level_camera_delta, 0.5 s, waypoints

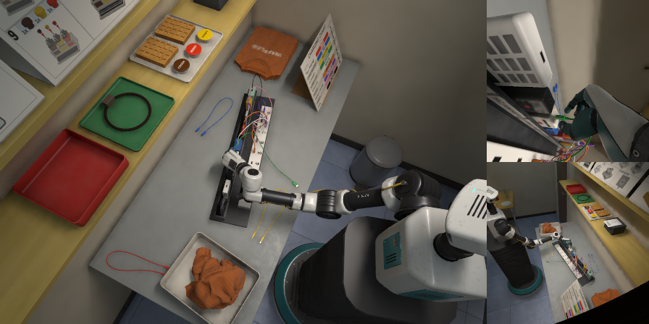R -19 1226 649, 14 66 74, -94 -14 31, 8, tips 15 31 124, 15 64 125, 6 44 74, -10 40 66, -21 39 59. Base. Camera 1352, 2 89 45, 100 -2 0

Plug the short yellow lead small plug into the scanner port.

R496458478457516551501t500499500i500501500m500500501r499500500l500500501 B500500500
